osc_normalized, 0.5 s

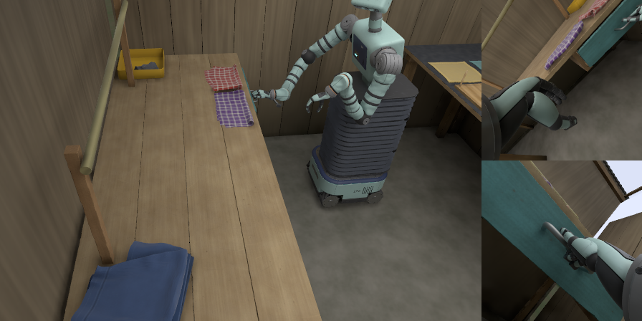R 673 -136 674, 81 1 -58, 58 -1 81, 0, tips 54 82 66, 19 45 59, 4 45 57. L 428 253 845, 11 0 -99, -99 -2 -11, 36, tips 13 -15 104, 18 -64 105, 3 -64 105. Base. Camera 1062 1789 1893, -13 -74 -66, -99 14 4

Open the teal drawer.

[-0.153, 0.001, 0.000, 0.000, 0.000, 0.000, 1.00, 0.000, 0.000, 0.000, 0.006, 0.006, -0.010, 0.000, 0.000, 0.000, 0.000, 0.000, 0.000, 0.000, 0.000, 0.000, 0.11, 0.000, 0.000, 0.000, 0.000, 0.000, 0.000, 0.000, 0.000, 0.000, 0.000, 0.000, 0.000]
